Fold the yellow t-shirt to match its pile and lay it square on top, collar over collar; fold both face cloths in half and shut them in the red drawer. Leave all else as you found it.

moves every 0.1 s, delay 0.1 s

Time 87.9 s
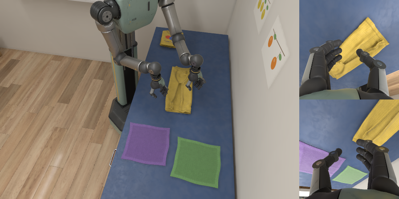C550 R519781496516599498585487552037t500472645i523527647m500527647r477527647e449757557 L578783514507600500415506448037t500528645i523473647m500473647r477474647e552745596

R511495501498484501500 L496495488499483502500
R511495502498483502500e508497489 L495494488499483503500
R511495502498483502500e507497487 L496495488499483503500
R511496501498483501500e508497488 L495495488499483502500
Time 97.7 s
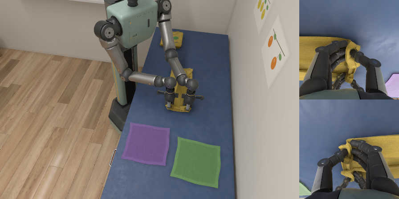C550 R539816501506600499517500599005t500489642i523511645m500512645r477512645e459784544 L570819498498600500483500401006t500510641i523487645m500487645r477487645e540769580

Rt500506498m500495499r500497500 L500502502t500496499i500503500m500504500r500503500
R500502502i500497499 L500502503t500496499i500503499r500503500
R500502502 Lt500495499m500504499
R500502503t500506498i500497499r500497499 L500502502i500503499m500504499
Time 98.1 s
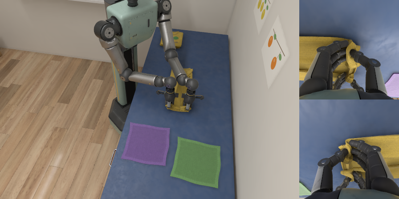C550 R539816501506600499517500599004t500489642i523509645m500512645r477510645e459784544 L570819499498600500483500401004t500510642i523490645m500488645r477490645e540770581

Rm500495499 L500502503i500503500m500504499r500502500
R500501502 Lt500494498m500505499
Rt500507498 Lr500502500
R500502502 Li500503500
Rt500507497i500498500 Lt500493498m500505499r500502500
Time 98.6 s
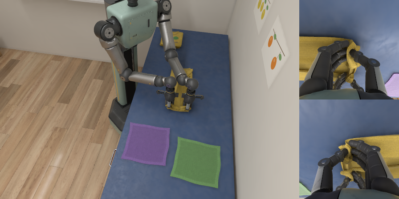C550 R539816502506600499517500599004t500490643i523508644m500511645r477509645e459784544 L570819499498600500483500401003t500510642i523492645m500489645r477491645e540770581

Rm500495499 Li500503499r500502499
Rt500507497r500498500 Lm500506499
R499501501 Lt500492497i500503499r500503499
Ri500498499
R500502501t500508497m500494498 Li500503499m500507498
Rr500498499
hold
R500501501 L500502502
R500499501 L500500502
R500497501500499499500 L500498502499499501500
R499494501500499498500 L500494502i500503499
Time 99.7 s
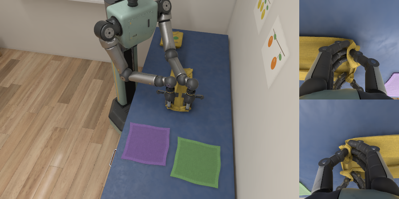C550 R539816502505600499517500599004t500490643i523507645m500511646r477509645e459784544 L570819499498600500483500401003t500509643i523493645m500489646r477493644e541770581

R499491502500500498500r500498499 L500490502499500500500
R500488502500500498500m500493498 L500487502498500500500i500503499
R500487502499500497500i500498500 L500486502497500500500r500502500
R499486502499500496500r500498500 L500485503497500501500
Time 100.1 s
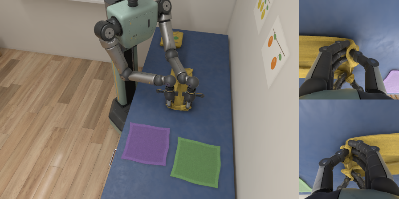C550 R539813502508600499516499599003t500491642i523506644m500512646r477508645e459784546 L570816500498600498484498401003t500509643i523494645m500488646r477493644e541771582

R499484503499500495500e497501501 L500484504496500501500
R500482505499500494500t500507497r500497499e496501500 L500482506494500501500t500492496i500503499m500508497
R500481506499500494500r500497499 L500482508494500501500
R501482508499500494500m500492497 L500482508494500501500
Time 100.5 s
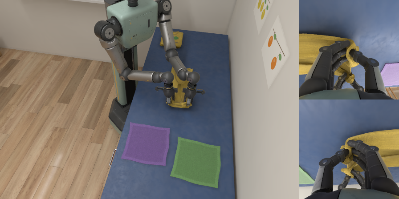C550 R539806503516599498516500599003t500492642i523505644m500512646r477508645e457785547 L570809501497600491484491402003t500509643i523494645m500488646r477494645e542773585

R501483508499500494500 L501482509494500501500
R501484509498500495500 L501484510494500501500
R501484509498500494500e495502500 L501484510494500501500
R500485510499500494500e493502500 L501485511494500501500
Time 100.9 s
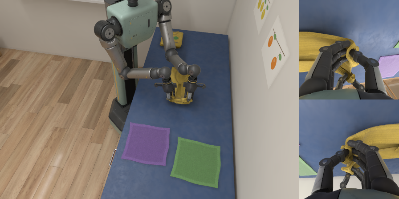C550 R540798507524597496516500599003t500492642i523505644m500512647r477507645e456785550 L571801504496598482484482403003t500509643i523494645m500488646r477494645e542776590

R500485511499500494500 L501485512494500501500
R501486512499500494500 L501487513494500500500
R501487512500500495500 L501487513494500500500
R501487513501500495500 L502487513495500501500
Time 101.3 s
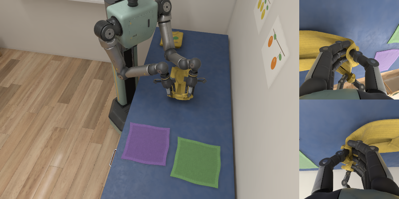C550 R540792511533594495516500599003t500492642i523505644m500512647r477507645e453786551 L571795509495596473484473405002t500509643i523494645m500488646r477494645e540778595

R501488513501500495500 L502488513496500501500
R502489511501500496500e497501499 L501490512496500501500
R501492510500500497500e497501495 L501491510496500501500
R500494507500500498500e498501499 L500493508497500501500
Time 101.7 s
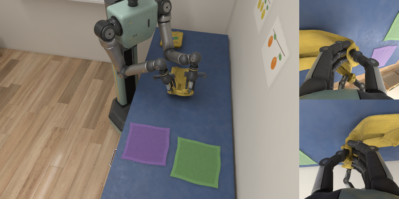C550 R541787517540592496515497599003t500492642i523505644m500512647r477507645e452786553 L572790514494594466485466407002t500509643i523494645m500488646r477495645e539781599

R500496505501500498500e500500502 L500496506
Re501500501
hold
R499499501 L499499500
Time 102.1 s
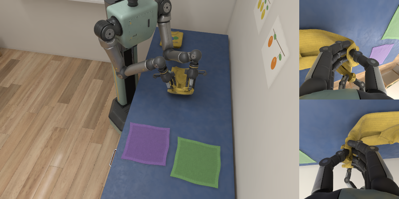C550 R541786519542591497515496599003t500492642i523505644m500512647r477507645e452787553 L572788516493593464485463408002t500509643i523494645m500488646r477495645e538781600

hold
hold
hold
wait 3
B497503500
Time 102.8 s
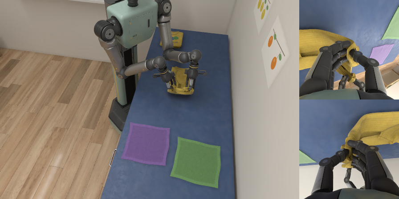C550 R541785519542591497515496599003t500492642i523505644m500512647r477507645e452787553 L572788516493593464485463408002t500509643i523494645m500488646r477495645e538781600

B491510500
R499499502499500500500 B482520500
L500498505499500500500 B474529500
L501498506 B468537500
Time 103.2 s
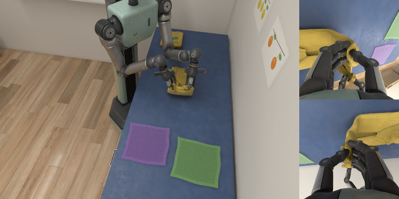C550 R542786526542591497515496599003t500492642i523505644m500512647r477507645e452787559 L573789523493593464485464408002t500509643i523494645m500488646r477495645e539781606

B463542500
B459545500
B458547500
B458547500
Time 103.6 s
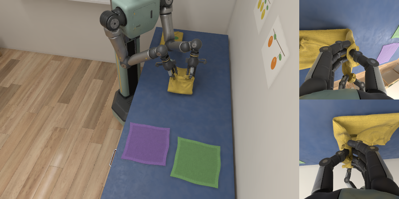C550 R546786551542591497515496599003t500492642i523505644m500512647r477507645e455787582 L577788549493593464485463408002t500509643i523495645m500488646r477495645e542782629

B461544499
B464540500
B470534500
B477527500
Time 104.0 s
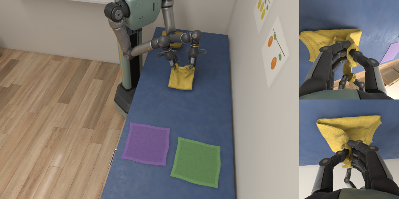C550 R549785577542591496515497599003t500492642i523505644m500512647r477507645e459787608 L581788574493593463485463408002t500509643i523495645m500488646r477495645e546781655

B484518500
B492509500
hold
hold
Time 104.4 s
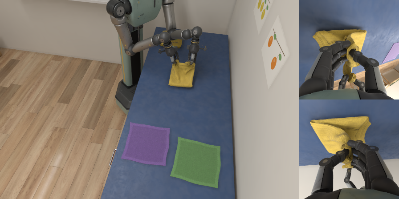C550 R551785586542591496516497599003t500492642i523505644m500512647r477507645e461787619 L582788583493593463485463408002t500509643i523495645m500488646r477495645e547781666

hold
hold
hold
hold
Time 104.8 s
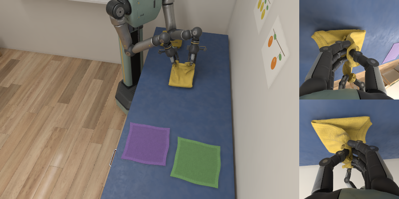C550 R551786585542591497515496599003t500492642i523505644m500512647r477507645e461787619 L582788582493593463485463408002t500509643i523495645m500488646r477495645e547782666

hold
hold
hold
R500501503 L499501502
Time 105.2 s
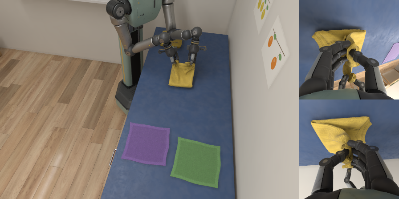C550 R551786585542591497515497599003t500492642i523505644m500512647r477507645e461787619 L582788582493593463485463408002t500509643i523495645m500488646r477495645e547782666

R500504505500500501500 L500503505
R500507507 L500506507
R500508508501500502500 L500508508
R501510509501500502500 L500509509
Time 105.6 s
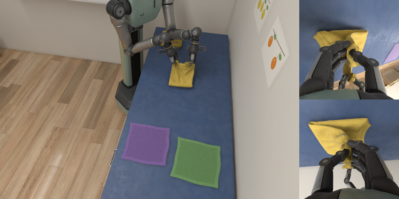C550 R551788587541591497516497599003t500492642i523505644m500512647r477507645e460787619 L582791584493593464485463408002t500509643i523495645m500488646r477495645e546782668

R502511510501500502500 L500511509
R501512510501500502500 L500512509500500499500
R500511510501500502500 L501511509
R500512510502499502500 L501512509
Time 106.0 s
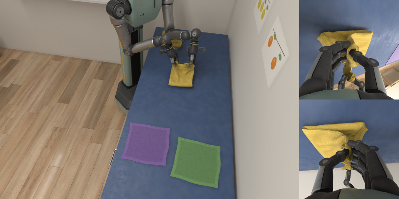C550 R552793591537593498516495599003t500492642i523505644m500512647r477507645e458787620 L582796588494593463485463408002t500509643i523495645m500488646r477495645e543784671

R501513510502499502500 L500513509
R501513510502500502500 L501513509
R500513510502500503500 L501512509
R500512508502500502500 L500513508
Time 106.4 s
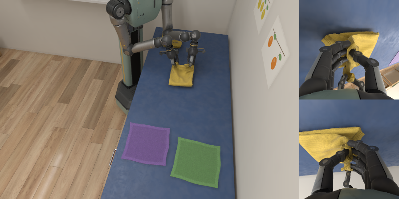C550 R552799595534594501515493599003t500492642i523505644m500512647r477507645e458788622 L583802592494593463485463408002t500509643i523495645m500488646r477495645e539786675

R501511507502499502500 L500512506
R500511506 L499511505
R500510505501500502500 L500510504
R500509504 L499510504
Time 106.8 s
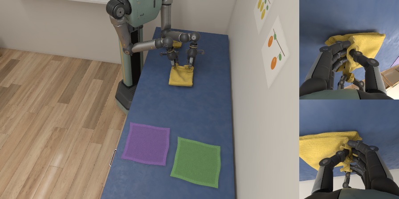C550 R552805598531595504515491599003t500492642i523505644m500512647r477507645e457788624 L583807594494593463484463409002t500509643i523495645m500488646r477495645e535787677

R500507503500500501500 L499508503
R499505502500500501500 L500505502
R499504502500500501500 L499503501
hold
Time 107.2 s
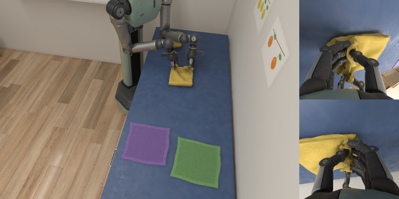C550 R553808599529596504515491598003t500492642i523505644m500512647r477507645e457788624 L583810595494593463485463408002t500509643i523495645m500488646r477495645e533787677

L499500500
R499499500
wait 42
R500499501 L499499502t500492497
R500498502499500501500t500504498i500501500m500493498r500499500 L499498502501500500500t500495498i500501500m500506498r500499500
